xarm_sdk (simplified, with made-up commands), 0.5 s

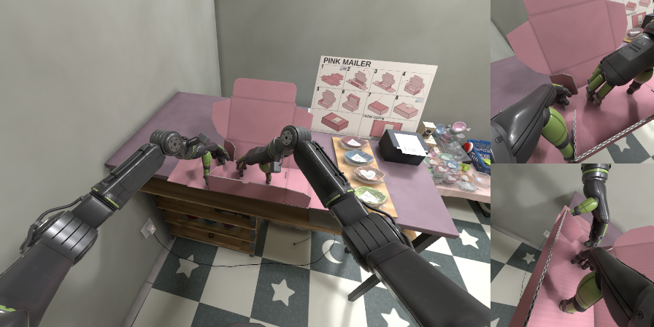R 566 -1 816, 2 0 -100, 37 93 1, 85, tips 10 0 123, 21 93 125, 4 105 125, -13 95 121, -28 95 107. L 580 116 835, -13 -42 -90, -97 25 2, 96, tips -5 15 117, 20 -103 123, 4 -89 126, -12 -100 122, -28 -100 104. Base. Head 3 46. Camera 73 7 1369, 71 3 -70, 5 -100 0
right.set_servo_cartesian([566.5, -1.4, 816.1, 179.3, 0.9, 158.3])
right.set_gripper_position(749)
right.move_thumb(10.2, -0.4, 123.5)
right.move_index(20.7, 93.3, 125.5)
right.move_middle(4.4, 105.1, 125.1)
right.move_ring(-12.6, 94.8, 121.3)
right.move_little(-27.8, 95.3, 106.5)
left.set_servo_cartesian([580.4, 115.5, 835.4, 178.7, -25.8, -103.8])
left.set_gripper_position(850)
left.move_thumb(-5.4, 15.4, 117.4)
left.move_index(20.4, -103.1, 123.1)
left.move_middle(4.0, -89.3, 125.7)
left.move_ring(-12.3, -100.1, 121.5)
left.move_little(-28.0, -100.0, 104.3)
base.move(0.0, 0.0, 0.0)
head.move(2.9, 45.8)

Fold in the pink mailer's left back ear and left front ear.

right.set_servo_cartesian([562.1, 0.1, 801.6, 180.1, 0.1, 158.6])
right.set_gripper_position(617)
right.move_thumb(18.7, 8.8, 125.9)
right.move_index(21.2, 94.8, 125.5)
right.move_middle(4.2, 98.9, 126.2)
right.move_ring(-12.6, 94.6, 121.3)
left.set_servo_cartesian([581.2, 104.3, 829.2, 180.0, -26.6, -102.9])
left.set_gripper_position(611)
left.move_thumb(13.6, -7.6, 124.8)
left.move_index(20.3, -98.9, 124.1)
left.move_middle(4.0, -88.1, 125.2)
left.move_ring(-12.3, -99.9, 121.5)
left.move_little(-28.0, -99.8, 104.4)
base.move(-0.1, 0.0, 0.0)
